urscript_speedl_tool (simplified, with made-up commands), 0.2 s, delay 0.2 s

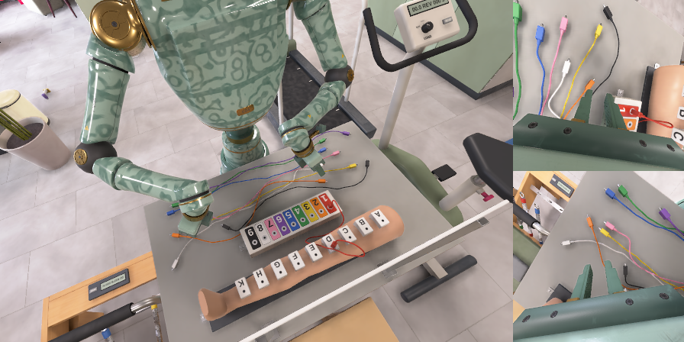R -243 689 255, -27 96 0, 28 7 96, 23. L 160 732 463, 47 88 -10, 37 -29 -88, 23. Base. Camera 825, -7 84 54, 100 9 0

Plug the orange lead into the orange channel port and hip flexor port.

right: speedl(in_tool([0.085, -0.016, 0.171, -0.02, 0.51, -0.16]), a=5)
right: rq_move(201)
left: speedl(in_tool([-0.034, -0.022, 0.048, 0.00, 0.36, 0.63]), a=5)
left: rq_move(201)
set_base([0.000, 0.000, 0.00])
